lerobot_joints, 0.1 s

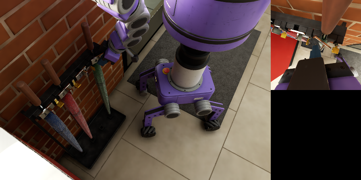R joints -14 30 -18 32 34 -20 38, 429 80 684, 55 -11 -83, -20 -98 0, 0. Torso joints 171. Base. Camera 335 637 1370, -4 -51 -86, -100 10 -1
{"j1.pos": -13.7, "j2.pos": 29.7, "j3.pos": -18.0, "j4.pos": 31.6, "j5.pos": 33.7, "j6.pos": -19.8, "j7.pos": 38.0, "grip.pos": 0, "t1.pos": 170.6, "forward.pos": 0.0, "left.pos": 0.0, "turn_left.pos": 0.0}

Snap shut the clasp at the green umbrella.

{"j1.pos": -11.9, "j2.pos": 29.8, "j3.pos": -17.9, "j4.pos": 31.8, "j5.pos": 32.7, "j6.pos": -20.3, "j7.pos": 37.4, "grip.pos": 0, "t1.pos": 170.6, "forward.pos": 0.0, "left.pos": 0.2, "turn_left.pos": 0.0}
